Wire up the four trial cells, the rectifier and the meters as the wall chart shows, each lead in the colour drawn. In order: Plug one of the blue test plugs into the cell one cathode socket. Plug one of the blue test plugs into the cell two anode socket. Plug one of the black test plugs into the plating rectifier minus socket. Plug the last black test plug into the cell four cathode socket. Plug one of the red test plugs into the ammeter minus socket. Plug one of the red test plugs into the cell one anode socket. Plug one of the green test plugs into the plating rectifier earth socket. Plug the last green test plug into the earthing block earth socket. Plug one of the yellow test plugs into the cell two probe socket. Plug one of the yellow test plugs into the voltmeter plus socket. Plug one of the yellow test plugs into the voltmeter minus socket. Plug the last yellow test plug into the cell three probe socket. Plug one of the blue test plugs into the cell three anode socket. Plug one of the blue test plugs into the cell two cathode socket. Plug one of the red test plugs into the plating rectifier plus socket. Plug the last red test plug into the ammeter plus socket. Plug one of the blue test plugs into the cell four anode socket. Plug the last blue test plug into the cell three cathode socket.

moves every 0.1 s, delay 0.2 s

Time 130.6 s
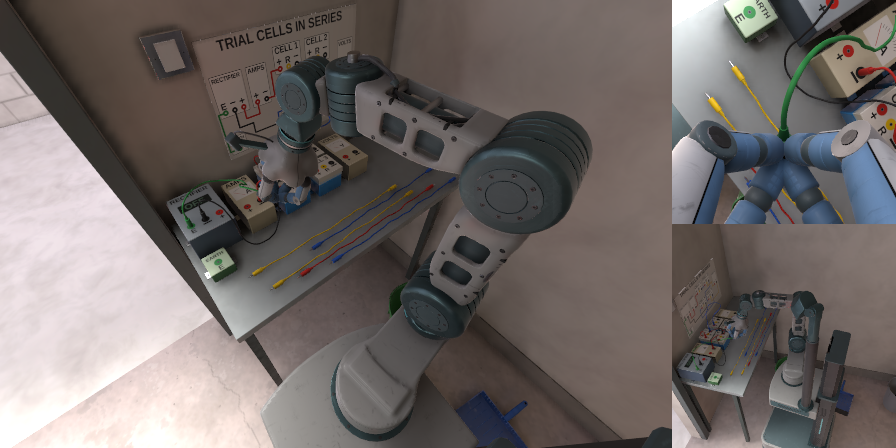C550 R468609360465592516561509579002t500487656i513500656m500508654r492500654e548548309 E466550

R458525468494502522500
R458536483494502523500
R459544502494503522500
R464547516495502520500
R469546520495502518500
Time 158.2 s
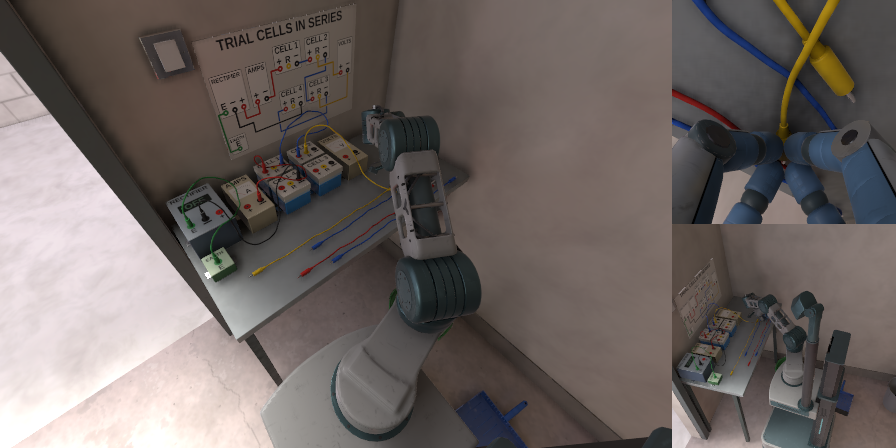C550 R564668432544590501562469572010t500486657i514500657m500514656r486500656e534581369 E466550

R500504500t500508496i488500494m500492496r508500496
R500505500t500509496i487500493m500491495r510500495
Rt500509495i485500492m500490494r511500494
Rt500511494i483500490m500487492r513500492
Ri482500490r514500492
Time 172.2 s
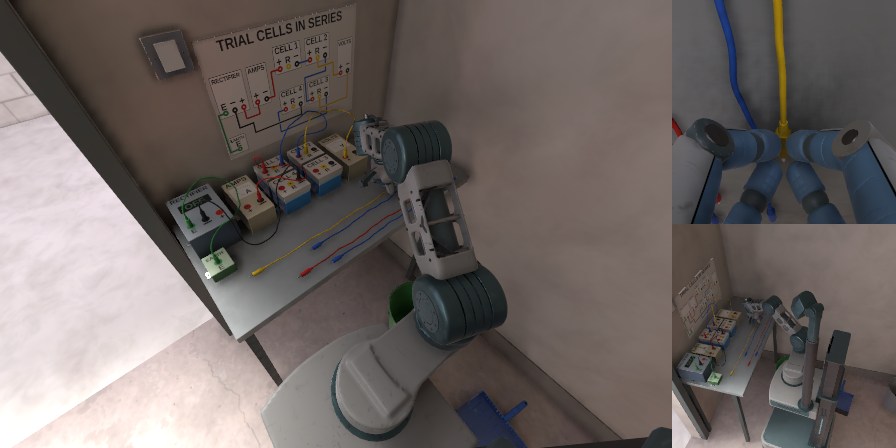C550 R548668437534590528504469595013t500484657i515500657m500516657r485500658e534577357 E466550

R500503500t500507497i489500495m500491496r509500496
R500504500t500508496i487500493m500489494r511500494
R501505500i486500493m500489494r511500494
R501505500t500509495i485500492r512500493
Ri484500491m500488493
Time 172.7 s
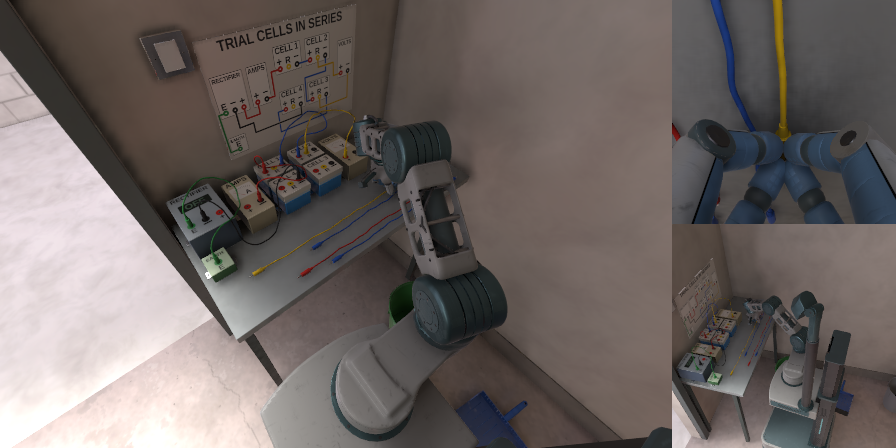C550 R548668438534590529504468595006t500486657i513500656m500511655r490500655e534578358 E466550

Rt500511494i482500489m500485491r515500491
hold
Ri481500489r515500490
Rm500485491
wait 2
R500503499
R500501499
R501498499
R501495499
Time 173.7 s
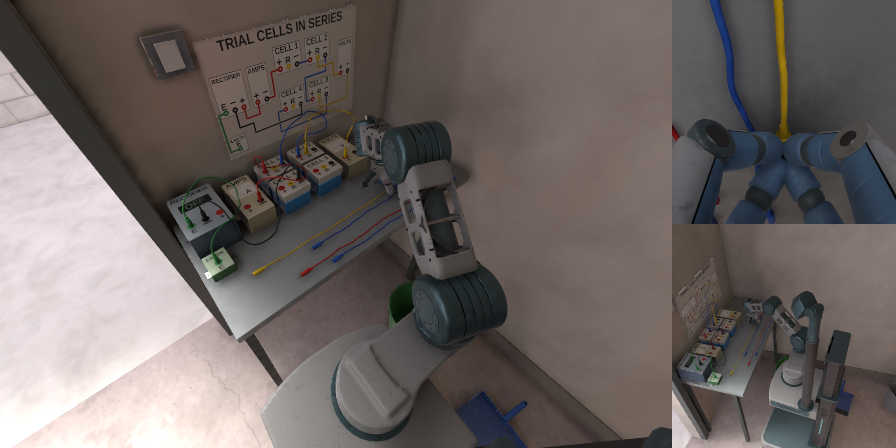C550 R547668438534590529504468595005t500486656i512500656m500510655r491500655e535577358 E466550

R500493500
hold
hold
hold
R500492500500500501500t500520488i470500479m500474481r526500481
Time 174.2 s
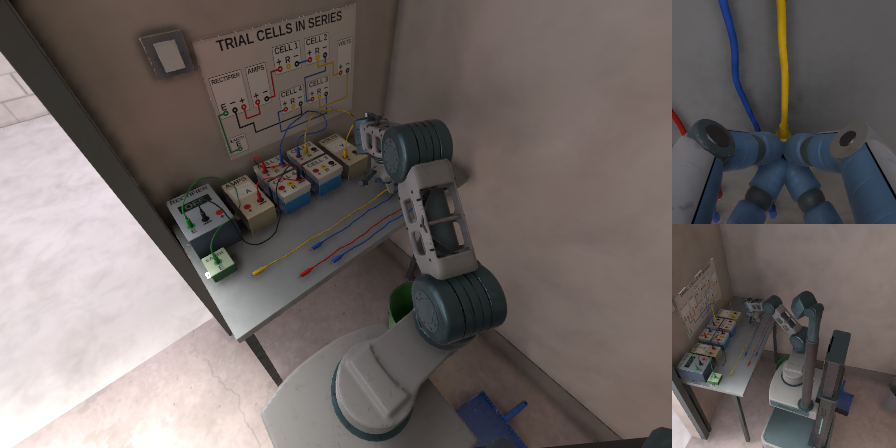C550 R548666437534590528504468595005t500486656i513500656m500510655r491500655e535576357 E466550

R500483500501501503500t500529479i458500463m500462466r538500466
R499475501503504506500t500530478i457500461m500461465r538500464
R498471503505506509500
R494472507507509514500
R492475509508512519500
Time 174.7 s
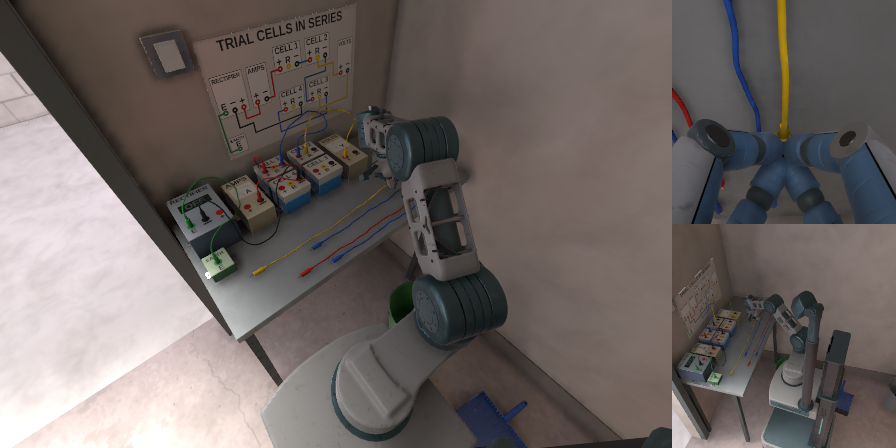C550 R547660437531590529508467594004t500486656i512500656m500509654r493500654e536573355 E466550

R489478512509515523500
R487481513509516525500
R486482514509516527500
R486484515507516528500e523504495
R486485515506516529500e522507499
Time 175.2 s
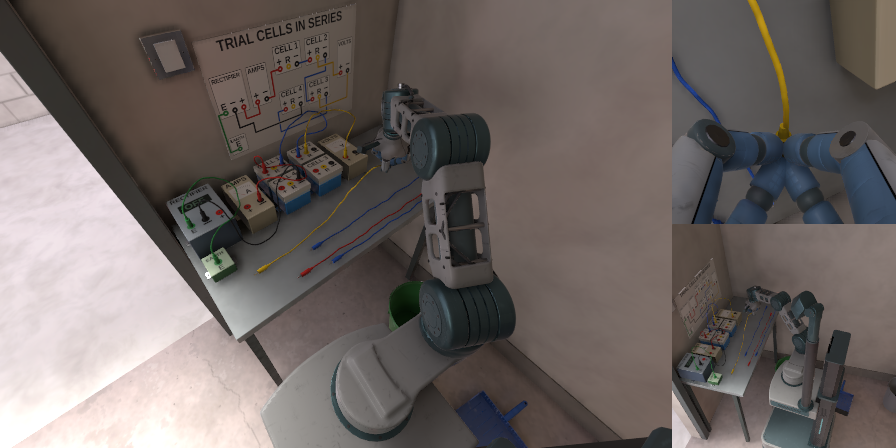C550 R542648443507592538541463583004t500486656i512500656m500509654r493500654e545569349 E466550

R485487515504515529500
R484487516503515530500
R483489517502514531500
R483491517501514531500
R483494517499513531500
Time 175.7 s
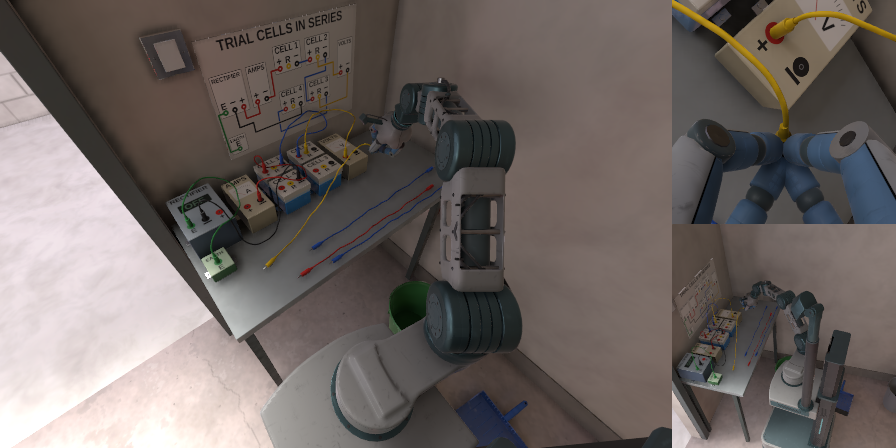C550 R533639451475584549577487563004t500486656i512500656m500509654r493500654e555571349 E466550

R484498516498511529500
R486504514498509526500
R488509512498507523500
R489514510498506520500
R492518508498505517500
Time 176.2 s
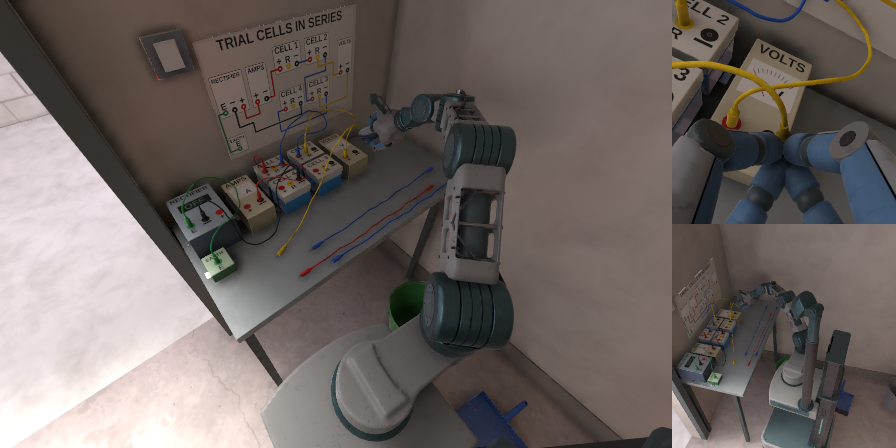C550 R524636459449567555585527545004t500486656i512500656m500509654r493500654e561577356 E466550

R494520505498504514500e506522510
R496517504498502510500
R496512503499501507500
R497506502500501504500
hold
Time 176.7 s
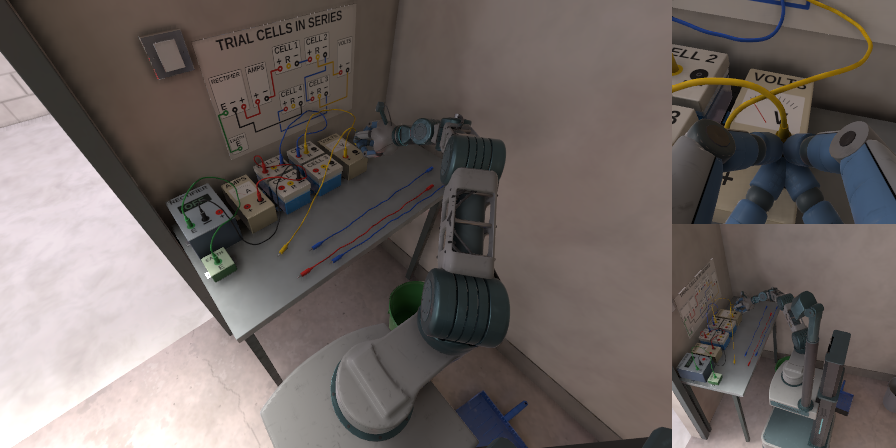C550 R519645463436550558575556535004t500486656i512500656m500509654r493500654e564588363 E466550

R501500499
hold
hold
R499502500
R499504501500500499500
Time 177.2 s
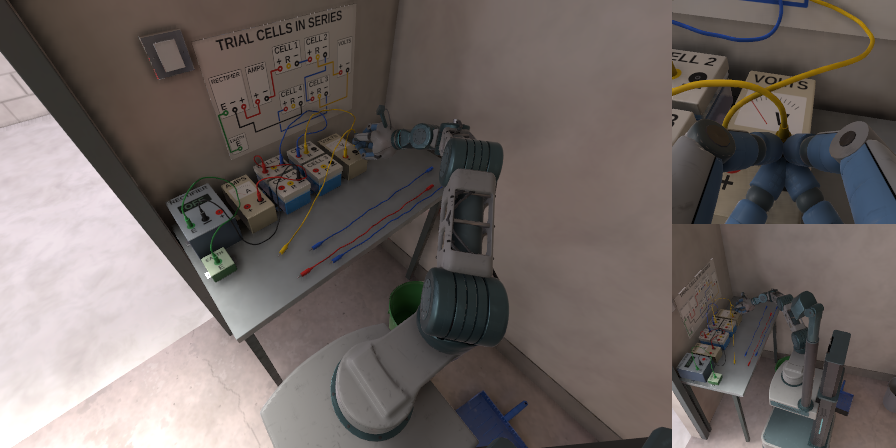C550 R519646464434548558573559534004t500486656i512500656m500509654r493500654e564589364 E466550

R499504501
R499503500
R500503500
R500503500
R500503500
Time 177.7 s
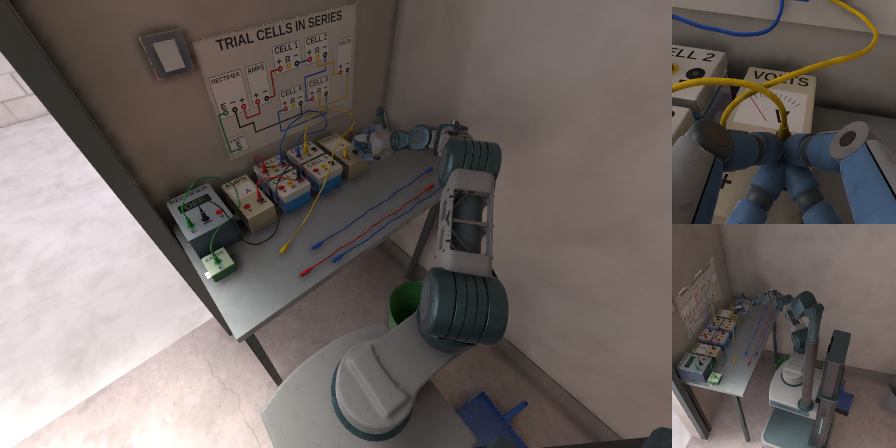C550 R518648464435549558574558534004t500486656i512500656m500509654r493500654e564590364 E466550

R500502500
R500502500
R500502500
hold
hold
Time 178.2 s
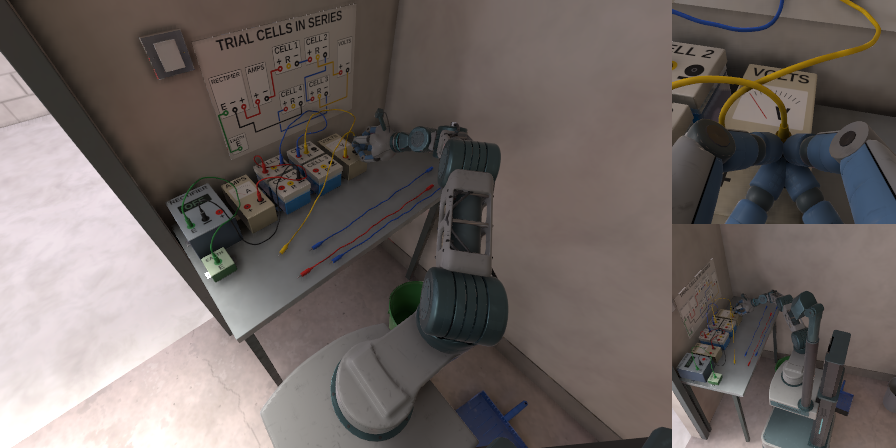C550 R518649464435548558574558534004t500486656i512500656m500509654r493500654e564590365 E466550

R501501499496500495500t500533474i453500454m500458458r541500458
R502500498492500491500t500534473i452500452m500457456r542500456
R501498498491500489500t500534472i453500451r542500455
R502499498491501490500
R502501498494501493500
R502504498
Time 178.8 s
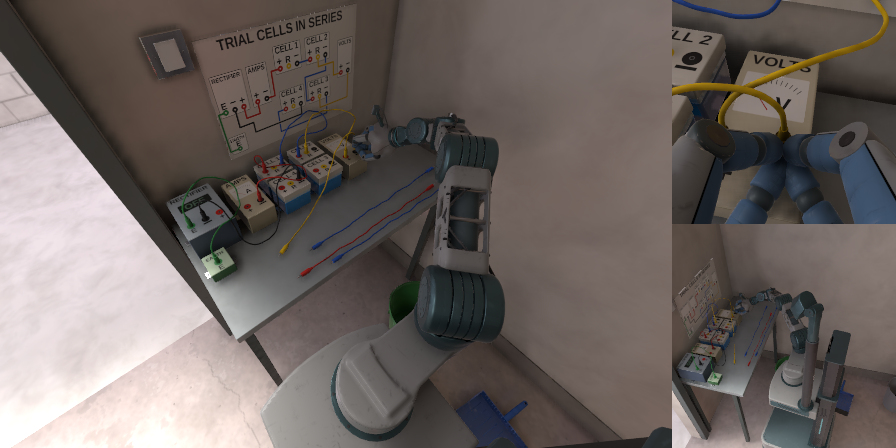C550 R519649463440559554579553530004t500486656i512500656m500509654r493500654e561587365 E466550

R503506497
R503508497
R503510498
R503509498
R503509498
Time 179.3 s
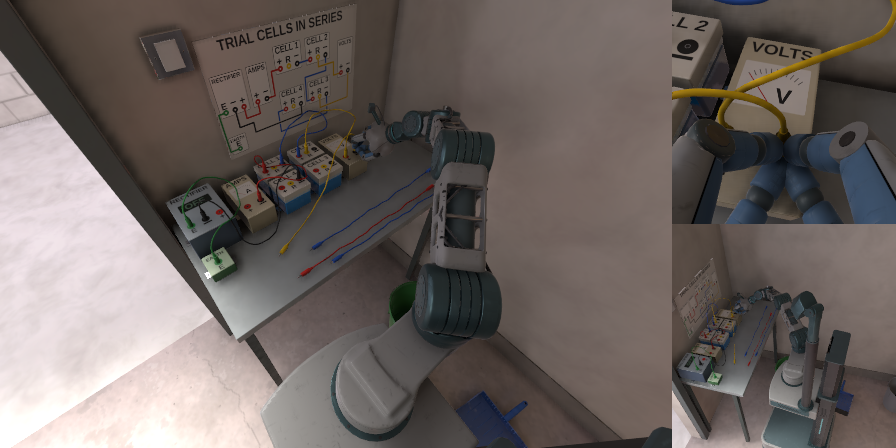C550 R519650463444565552583550527004t500486656i512500656m500509654r493500654e559585365 E466550

R502509498
hold
hold
hold
hold
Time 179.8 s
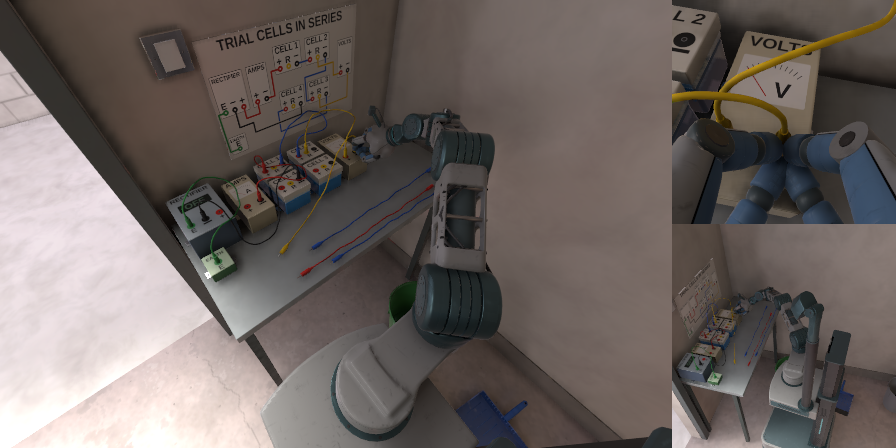C550 R519651463444564552582550527004t500486656i512500656m500509654r493500654e559586365 E466550

R502506498
R502508498
R501505498
R501502499
R500501499499500500500
R500500500t500534473i453500452r541500457
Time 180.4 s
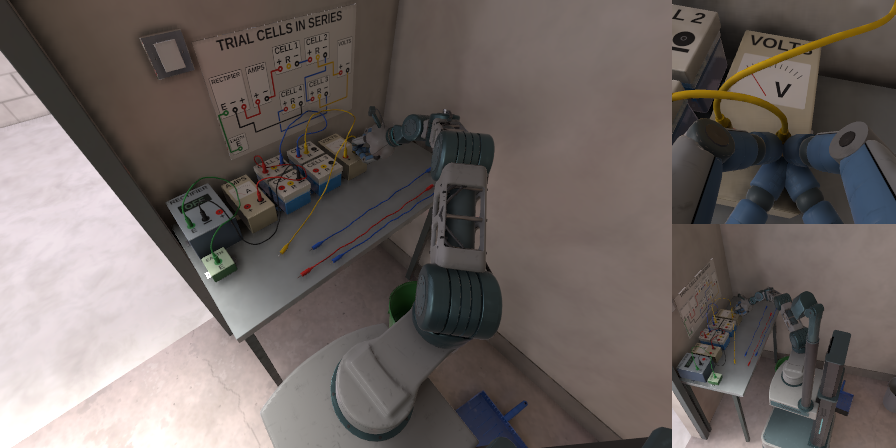C550 R519652463444564552582550527004t500486656i512500656m500509654r493500654e559586365 E466550

Rt500527481i462500467m500466470r533500471
Rt500510494i484500489m500488492r510500492
Rt500497501i504500501m500507503r491500503
Rt500495501i507500501m500509503r489500503
Rt500495502i508500502
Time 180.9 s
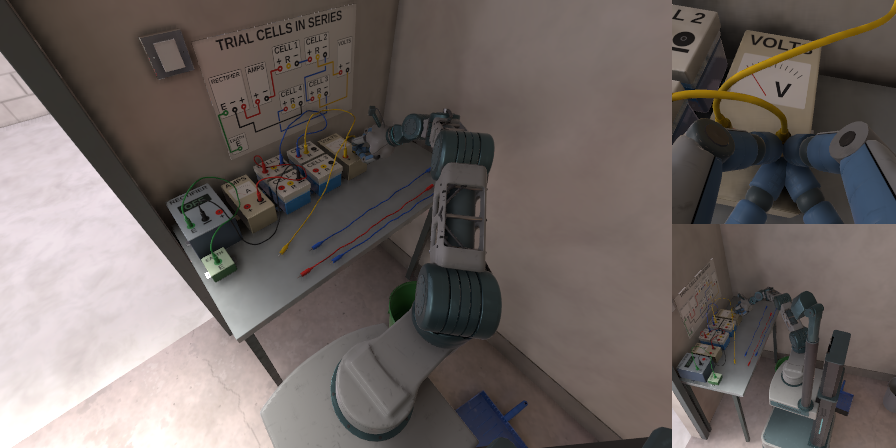C550 R519652463444565552582550527006t500485656i512500656m500510654r492500654e559586365 E466550

Rt500496502i508500502r493500503
R499500500i503500501m500505502r493500503
R499500500t500498501i499500500m500505502r492500503
R499499500t500499500m500505502r492500503
R501497500t500497500i501500500m500507502r490500503e502503498
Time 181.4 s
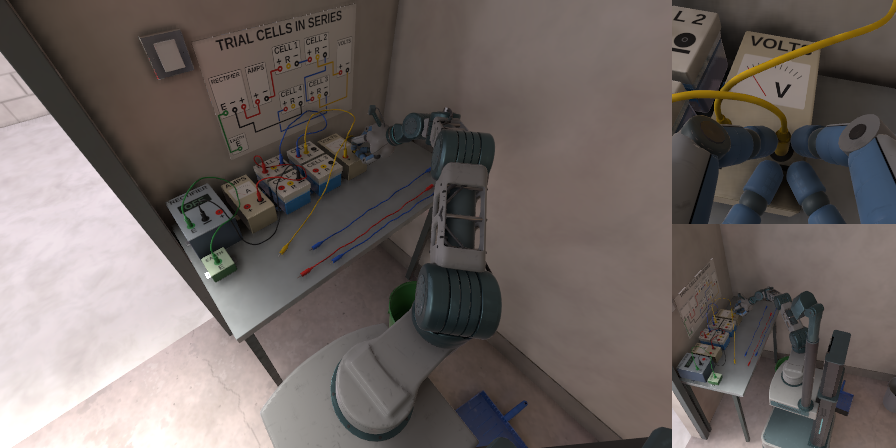C550 R519651463444565552582550527018t500480658i520500658m500517657r485500656e559586365 E466550

R505495496501499499500t500499499m500507501r490500502
R511492490501497498500i502500500m500503500r491500502
R516486486503493494500m500499499
R517480485505488489500r502500500
R514476483506481484500r505500499
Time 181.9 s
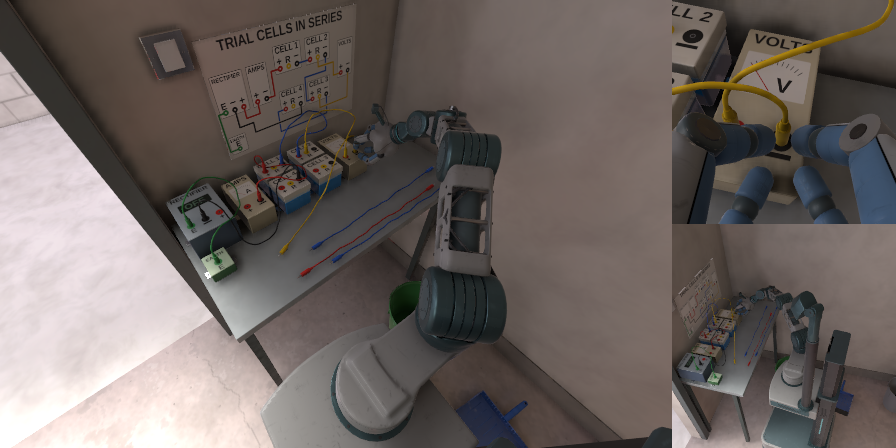C550 R522648460444566551583547530026t500478657i521500658m500524658r474500659e561585363 E466550

R510475482507476481500
R499480478508471479500m500499500r503500499
R488485473509467479500e494494495
R477489470509465480500
R473494468508464481500
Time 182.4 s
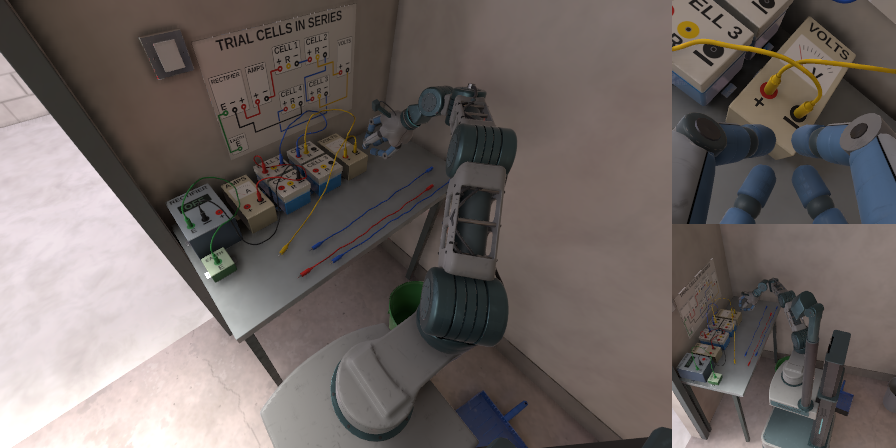C550 R528638451448575540576519562025t500478657i521500658m500522657r478500658e563579358 E466550

R468496467507462482500
R466498466506461484500e482499499
R465500466506461486500e482502501
R466501466506461488500
R465502466505460490500
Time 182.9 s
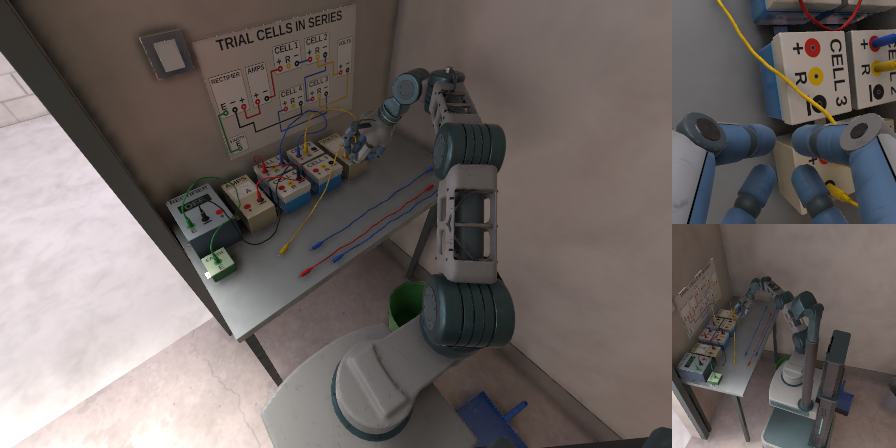C550 R512635432455588518513487598024t500478657i521500658m500522658r478500658e556576356 E466550

R464503467503459492500
R465504467503458494500
R466506467502458495500e474495507
R466506466501459497500e472488504
R465507466500459500500e471485504
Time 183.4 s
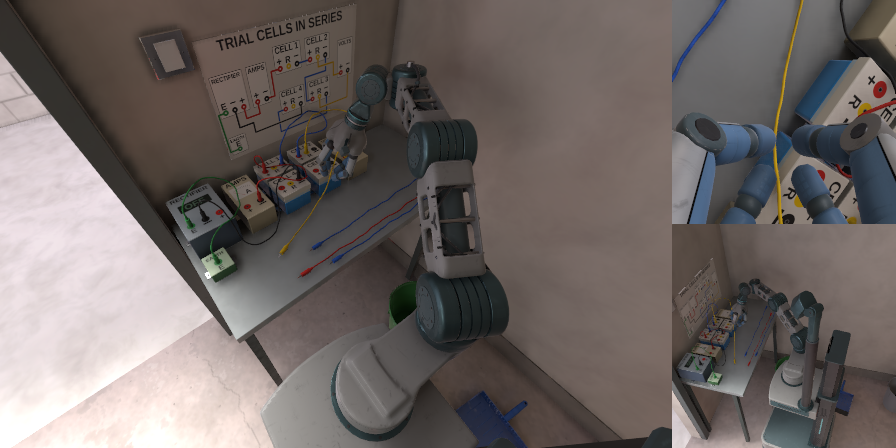C550 R496636415463593498447481583024t500478657i521500658m500521658r478500658e545576358 E466550

R466509466500458502500e471488504
R467510467500459503500e470493506
R469512469499462504500e471496506
R474514472498466505500e475500506
R480519476498473505500e482506505
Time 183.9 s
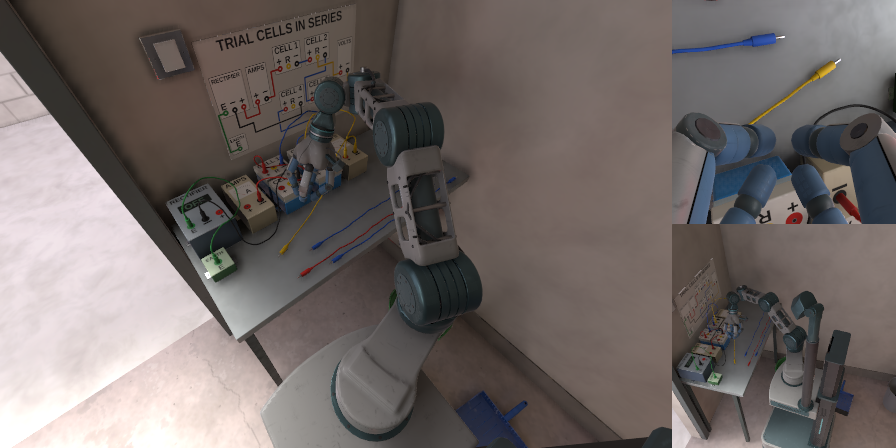C550 R477641395474593474404478516024t500478657i521500658m500521658r478500658e530570360 E466550

R486522481498479505500
R491521486499486504500
R495517491499491503500
R497509495
hold
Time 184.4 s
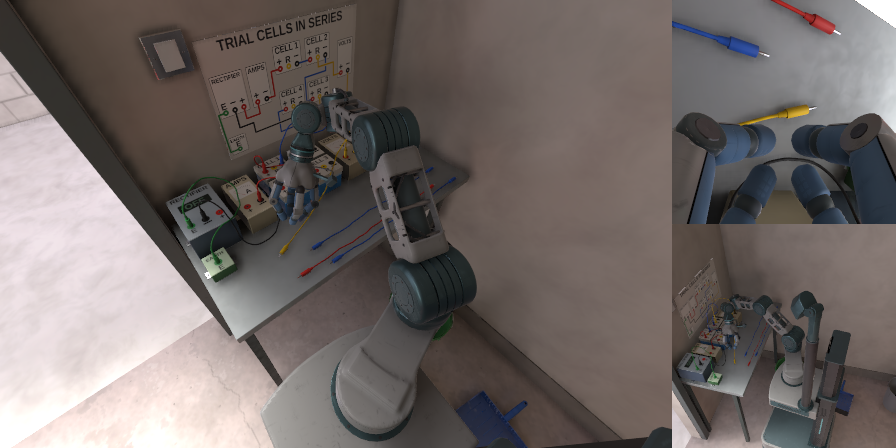C550 R470650384480590462407471479024t500478657i521500658m500521658r478500658e522574362 E466550

R500500500500500500500
hold
R500500500
R497502496
R494505490
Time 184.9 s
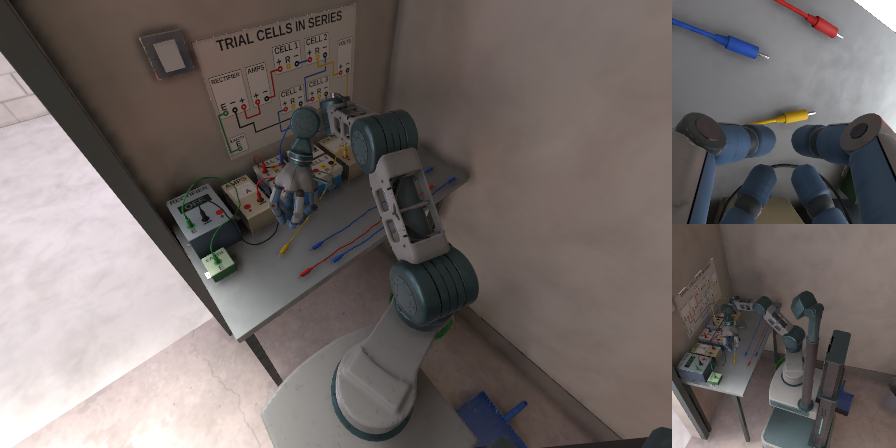C550 R469652383480590460408469475024t500478657i521500658m500521658r478500658e521576363 E466550

R493507486
R492508483501500500500
R490510482
R491511483
R494513489
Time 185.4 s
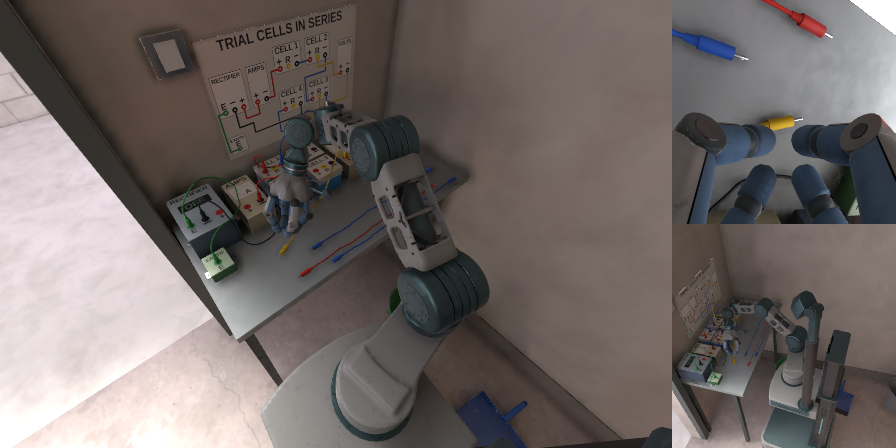C550 R466655377480590461408469475024t500478657i521500658m500521658r478500658e521576358 E466550

R497515494
R498515497
R499515499
R500512500
R501510501t500505500i495500500m500495500r506500500
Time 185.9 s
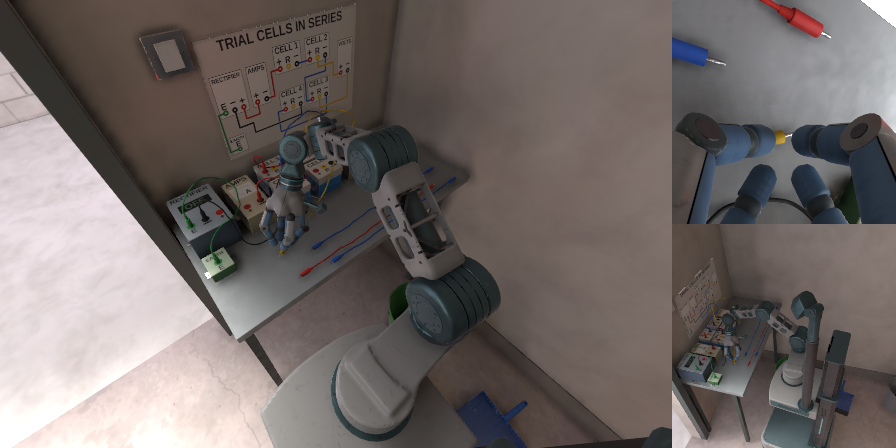C550 R463663372481590461408469475024t500478657i521500658m500521658r478500658e520579355 E466550

R500507500
R499505500t500505500i495500500m500495500r506500500
R500503500t500502499i496500498m500497498r504500498e501507500
R500503500t500506497i490500495m500490495r510500495e501505499
Rt500511494i483500491m500483491r517500491
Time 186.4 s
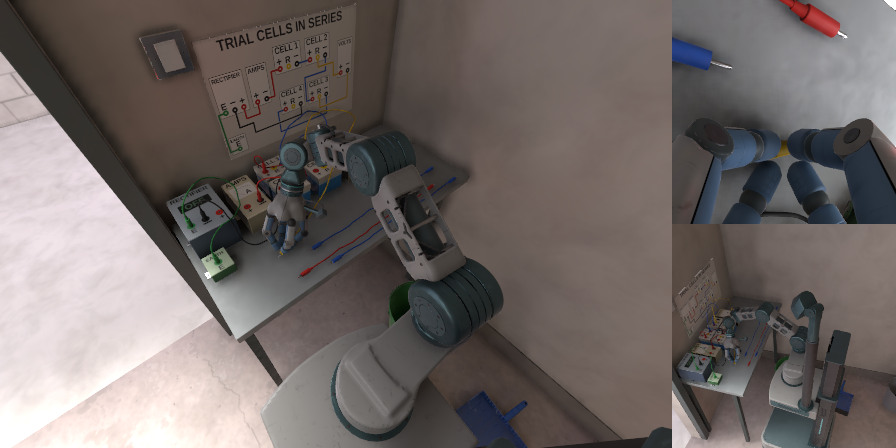C550 R463667372480590461408469475015t500483657i517500658m500517658r484500658e520582355 E466550

R500502500t500511495i484500492m500484492r516500491
R500502500t500511494i486500492m500486492r518500490
R500503500t500512493i486500491m500485491r518500489
R500504500
R500505500t500512494
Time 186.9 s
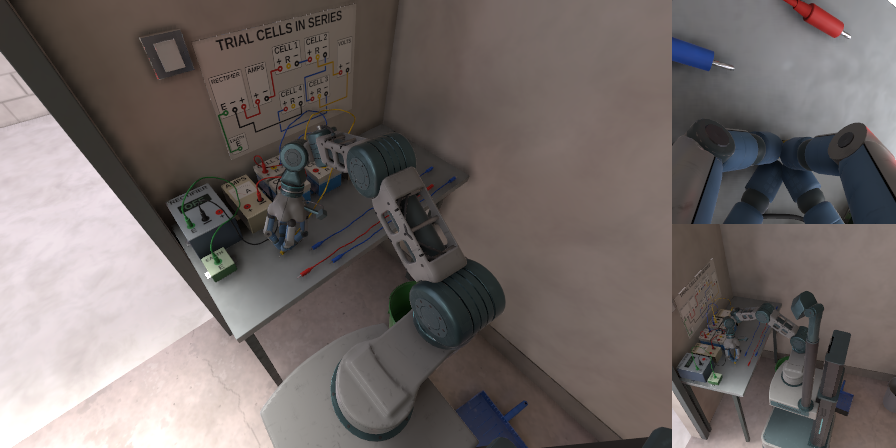C550 R463668372480590461408469475006t500486656i509500654m500510654r487500656e520583355 E466550

R500505500
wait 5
R500502499
R500499499
R500496500
R500493500
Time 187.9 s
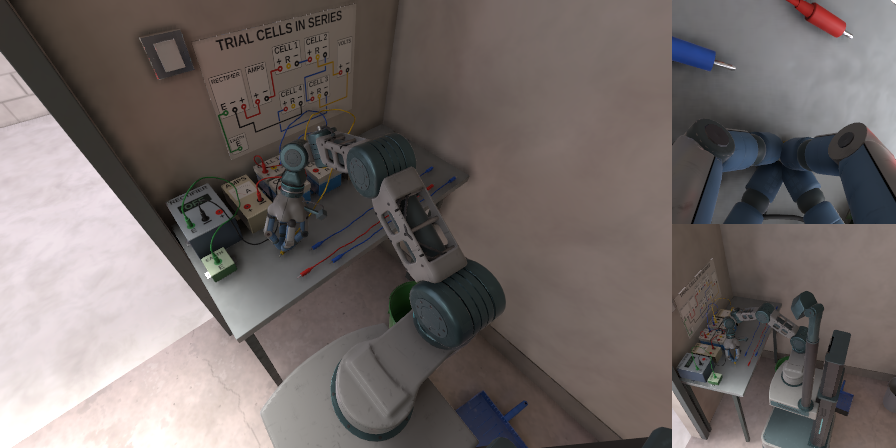C550 R463668372480590461408469475005t500486656i509500654m500510654r488500656e520583355 E466550

R500494500
hold
hold
hold
Rt500520488i475500482m500474482r529500480
Rt500529479i463500467m500462467r541500464e497490501
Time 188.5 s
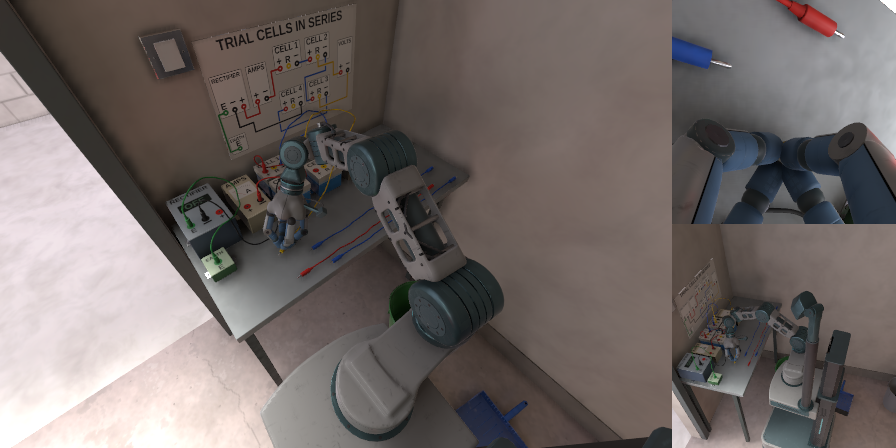C550 R463666372480590461408469475005t500486656i509500654m500510654r488500656e520582355 E466550

Ri462500466m500462466r542500463e496481500
Rt500530478i463500466r542500462e495482501
Re494484502
R500496500e496486500
R500489500501499501500e499487498
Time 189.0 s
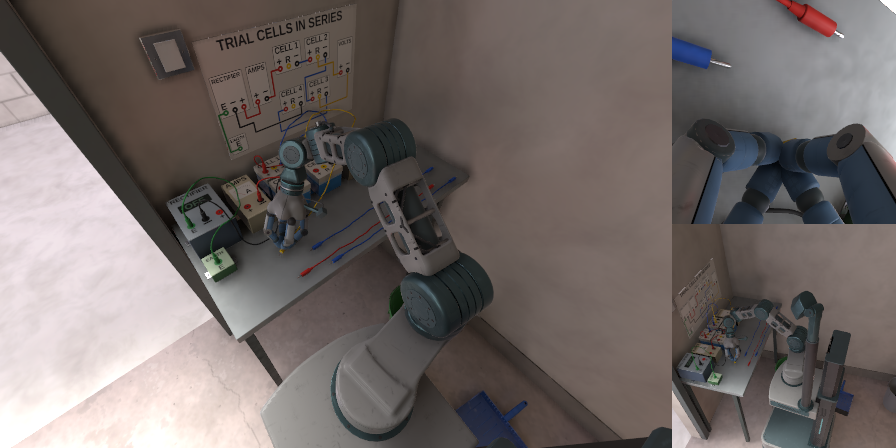C550 R463666372480590461408469475004t500486656i508500654m500509654r488500656e519576355 E466550

R502480501503498501500e504488493
R505474504505498502500
R513471509509496504500
R523471517515493506500
R532472523521491507500
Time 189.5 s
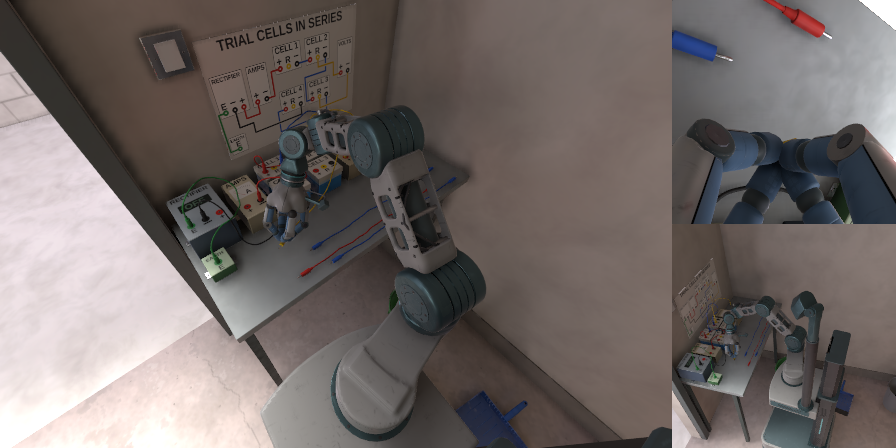C550 R465657373479591466410468471004t500486656i508500654m500509654r488500656e520569352 E466550

R538473527524489508500
R540475530526488507500
R541477531528488506500
R539479532528488505500
R536480533528488503500
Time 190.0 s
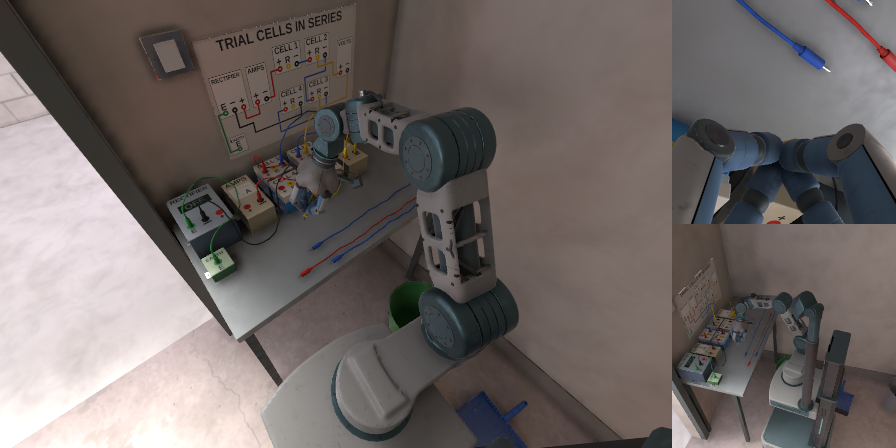C550 R480645386470595495421472446004t500486656i508500654m500509654r488500656e537560335 E466550

R530482535529488502500
R524484536529489501500
R516486540529490500500
R506490544530491499500e502508500
R495495544529491498500
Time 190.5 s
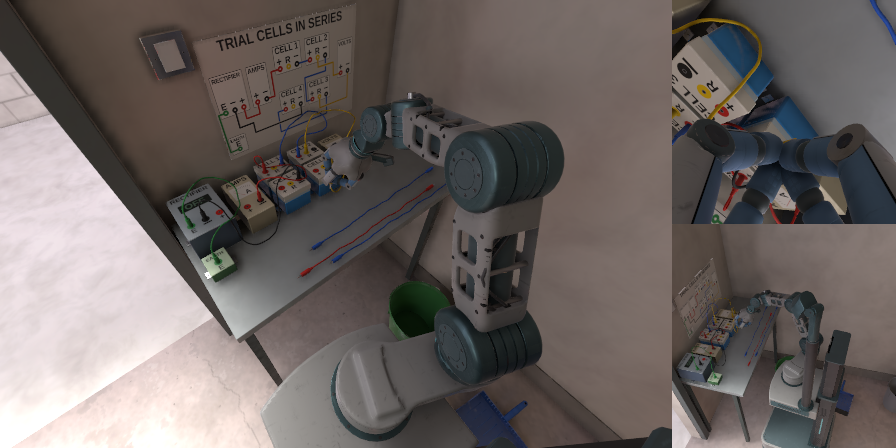C550 R498633408459583539438506422004t500486656i508500654m500509654r488500656e549556321 E466550

R488500542527493498500
R484507539523494498500
R484514532520496498500
R488519523516497498500
R490523514511498499500
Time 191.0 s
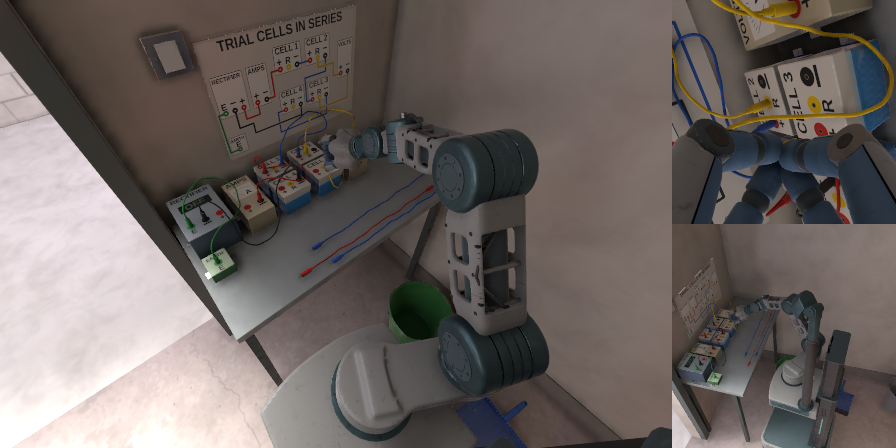C550 R495633431454559566450544426004t500486656i508500654m500509654r488500656e548562326 E466550

R493521509507499500500
R495517505505499500500
R497511503
R499505501501500500500
hold
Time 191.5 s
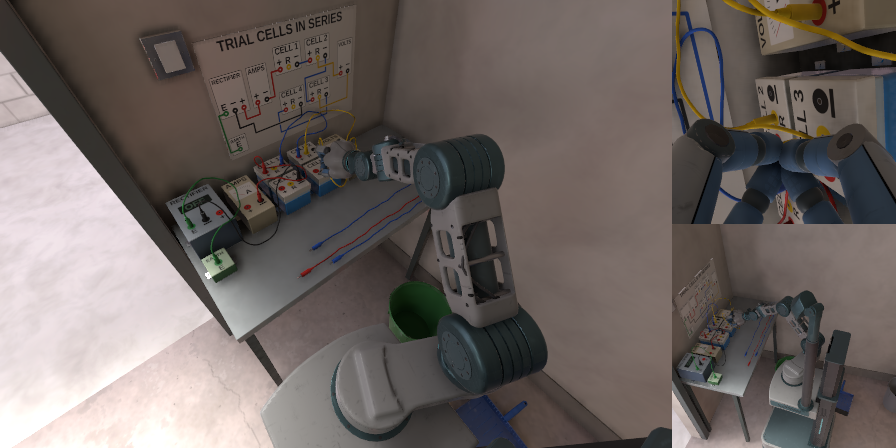C550 R491642437453549574453557433004t500486656i508500654m500509654r488500656e544569334 E466550

hold
hold
hold
hold
hold
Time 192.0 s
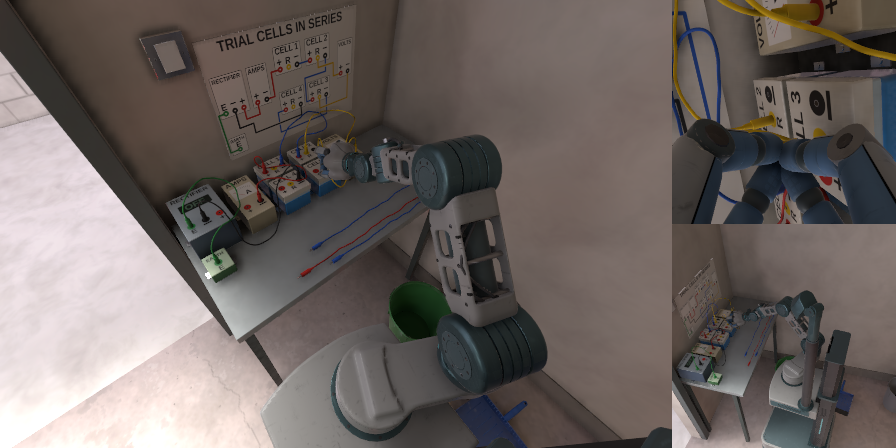C550 R491643437453548574453557433004t500486656i508500654m500509654r488500656e544570335 E466550

R499503500499500501500
R498505500
R499505500
R500504500
R500503499
R500503500
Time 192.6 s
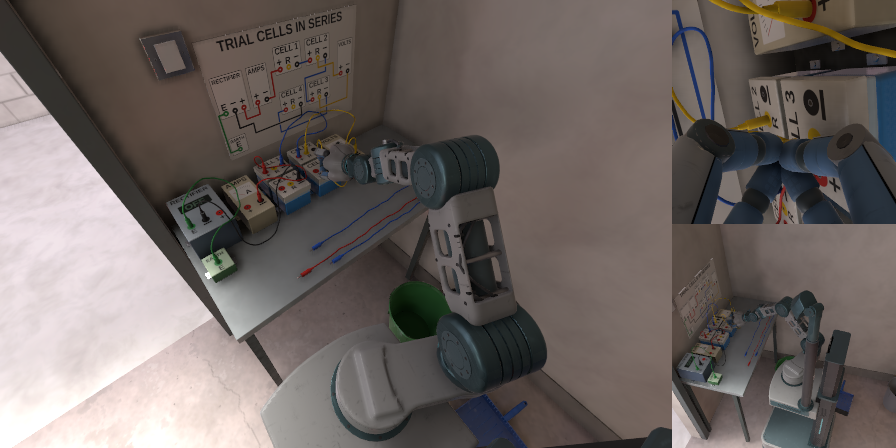C550 R490644437453548574452556432004t500486656i508500654m500509654r488500656e543570336 E466550

R500502500
R500502500
R500502500
R500503500
hold
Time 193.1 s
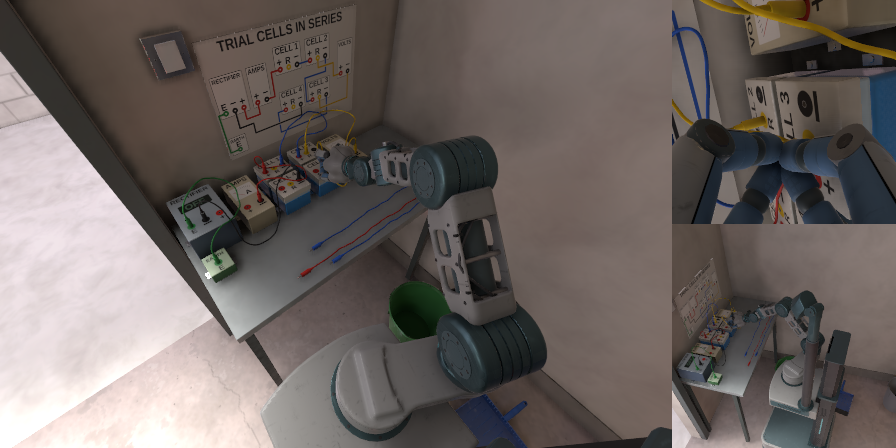C550 R490646437453548574452556433004t500486656i508500654m500509654r488500656e543571336 E466550

hold
R501501499494500497500t500532475i461500461m500460461r545500457
R502500499489500495500t500534473i459500457m500458457r547500453
R502499498487499493500m500458456e499496502
R502500497488499493500r547500452
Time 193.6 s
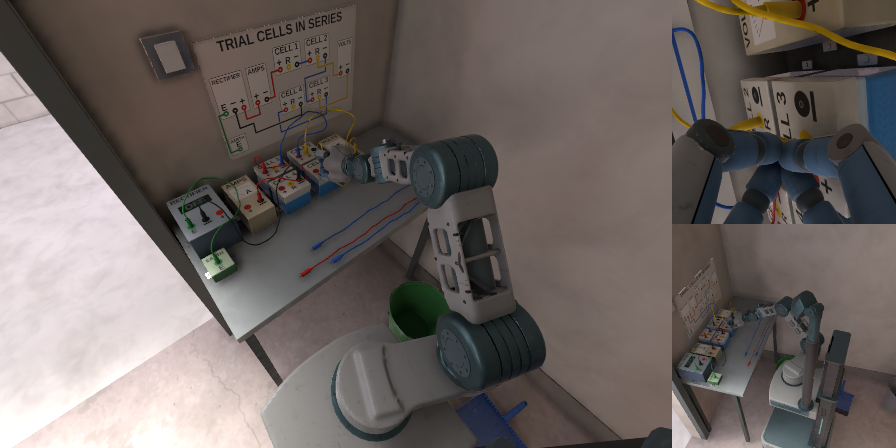C550 R491646437454553571454554430004t500486656i507500653m500509654r488500656e543570336 E466550

R502501497492499496500
R502503498
R502506498
R502508498
R502510497
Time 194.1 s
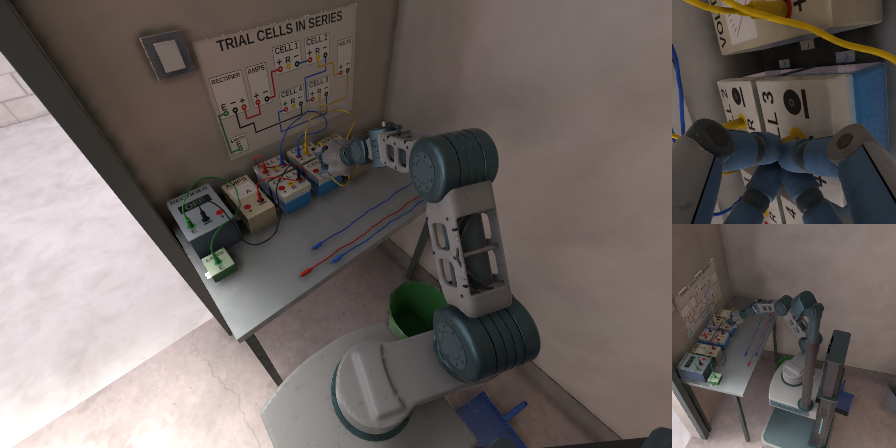C550 R491646437457565563458547422004t500486656i507500653m500509654r488500656e543569337 E466550

R502510497
R502511498
R501510498
hold
hold
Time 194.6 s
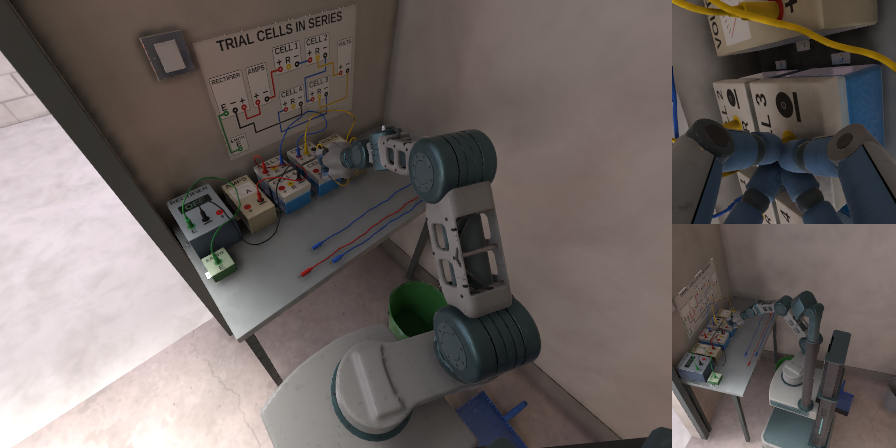C550 R491648436457564563458548423004t500486656i507500653m500509654r488500656e543569338 E466550

R502509498
R502510498
R501508498
R501504499498501499500
R500502499499500500500
R500500500m500458457r547500453
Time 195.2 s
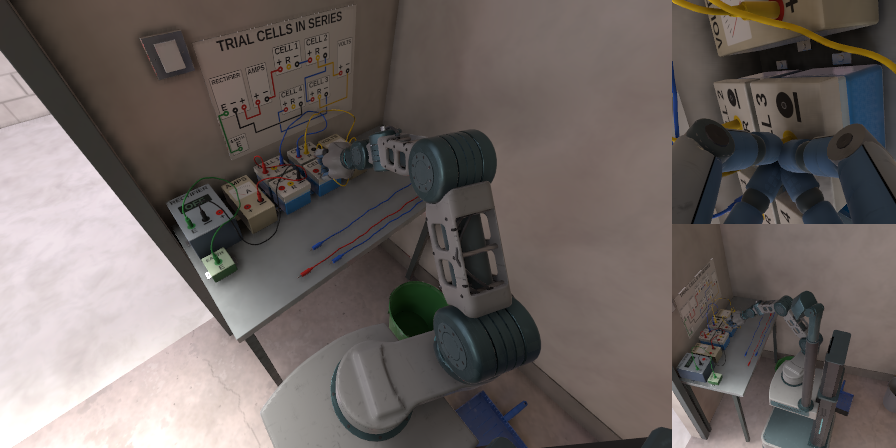C550 R491648437457564564458548423004t500486656i507500653m500509654r488500656e543569338 E466550

Rt500527481i468500471m500467471r538500467
Rt500510494i490500493m500489492r516500490
Rt500497501i509500503m500508503r496500501
Rt500495502i511500504m500509504r493500502
Rt500495502r492500502
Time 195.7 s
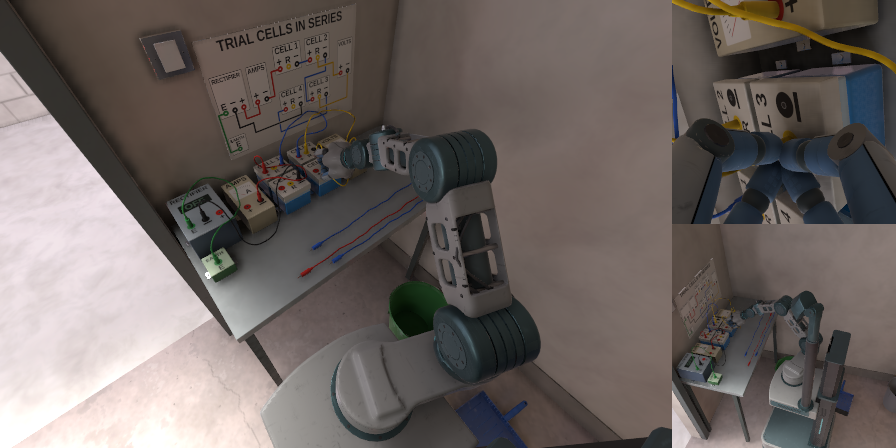C550 R491647436456564563458548423006t500485656i509500654m500510654r488500656e543569338 E466550

Rt500496502r493500502
R499499501t500497501r495500502
Ri504500502m500501500r499500501
R500498500t500499500i504500502r501500500
R500496499t500499499i507500501m500503500r500500499
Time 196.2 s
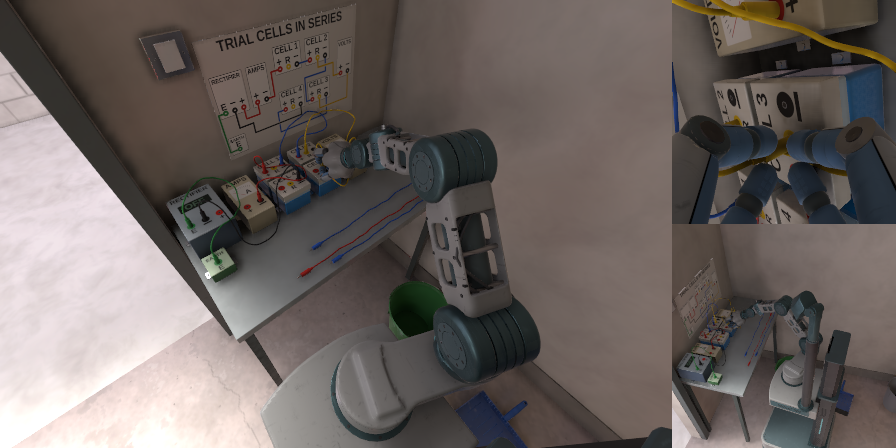C550 R491647436456564563458548423019t500479658i517500657m500518658r479500658e543569338 E466550

R503494494499501500500t500500499
R507491487497502501500i502500500
R510485482492504504500i499500500
R512479479485507506500
R512475479478511508500
